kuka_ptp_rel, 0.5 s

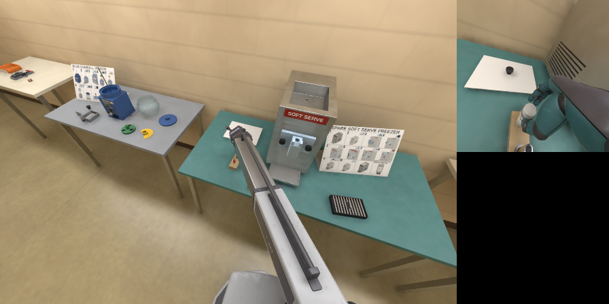R joints -32 77 314 148 50 -101, 835 421 118, 11 23 -97, 89 -46 -1, 36, tips 15 22 122, 23 73 123, 7 73 123, -9 31 78, -18 32 70. Torso joints 704. Base. Head 21 48. Camera 27 201 961, 62 24 -75, 36 -93 0

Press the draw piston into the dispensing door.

PTP_REL {A1 -0.08, A2 0.03, A3 -0.9, A4 -0.03, A5 0.07, A6 0.07}
GRIP(25.3)
SET_thumb({thumb_x 0.1, thumb_y 4.7, thumb_z -0.2})
SET_index({index_x 0.0, index_y -4.6, index_z 0.0})
SET_middle({middle_x 0.0, middle_y -4.8, middle_z -0.5})
